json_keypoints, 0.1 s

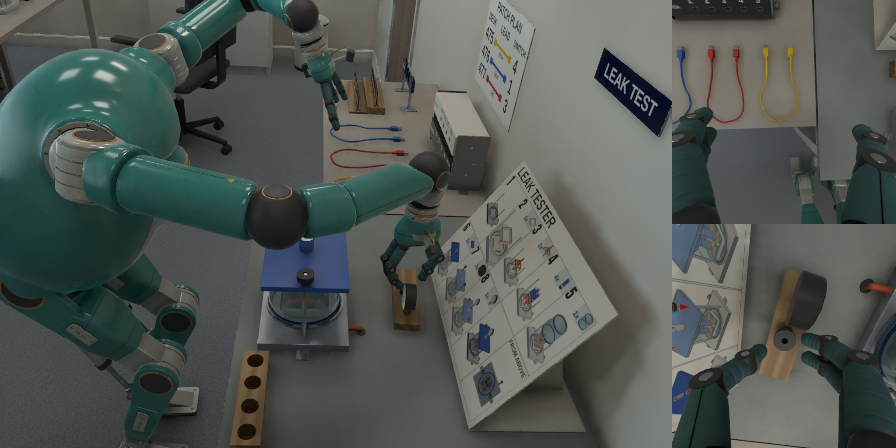R 641 -194 64, 0 -1 -100, -97 -26 1, 37, tips 0 -28 145, 12 27 146, -12 27 146. L 502 220 220, 39 -4 -92, -8 -100 1, 126, tips 0 84 140, 12 -83 142, -12 -82 141. Base. Camera 437 -1021 775, 5 81 -58, 100 -2 6
{"right": {"points": [641.5, -193.2, 184.3, 668.8, -186.9, 64.1, 613.5, -201.8, 64.4], "thumb": [0.0, -27.5, 145.4], "index": [11.5, 26.6, 146.3], "middle": [-11.5, 27.1, 146.1]}, "left": {"points": [455.4, 224.7, 330.4, 496.2, 147.5, 220.3, 508.0, 293.1, 219.5], "thumb": [0.0, 84.0, 140.3], "index": [11.5, -82.5, 142.0], "middle": [-11.5, -82.2, 141.5]}, "base": [0.0, 0.0, 0.000]}

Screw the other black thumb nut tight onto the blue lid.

{"right": {"points": [640.6, -193.1, 164.3, 669.2, -186.8, 44.4, 613.4, -201.9, 44.2], "thumb": [0.0, -28.3, 145.4], "index": [11.5, 26.8, 146.3], "middle": [-11.5, 27.4, 146.0]}, "left": {"points": [455.2, 224.7, 330.5, 496.1, 147.5, 220.5, 507.9, 293.2, 219.7], "thumb": [0.0, 84.3, 140.1], "index": [11.5, -83.1, 141.3], "middle": [-11.5, -82.3, 141.4]}}
